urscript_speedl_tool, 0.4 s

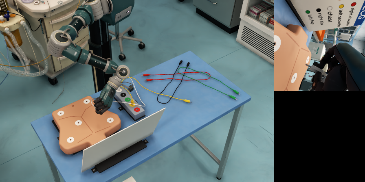R -214 1191 1116, -79 61 -10, 13 1 -99, 1, tips 18 35 106, 18 57 107, 7 46 62, -10 44 55, -23 42 51. Base. Camera 1340, -1 69 72, 100 1 0

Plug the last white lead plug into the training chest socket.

speedl(in_tool([-0.083, -0.012, 0.179, -0.45, -0.59, -0.21]), a=5)
rq_move(255)
set_thumb([0.000, 0.000, 0.000])
set_index([0.000, 0.000, 0.000])
set_middle([0.000, 0.000, 0.000])
set_ring([0.000, 0.000, 0.000])
set_little([0.000, 0.000, 0.000])
set_base([0.000, 0.000, 0.000])
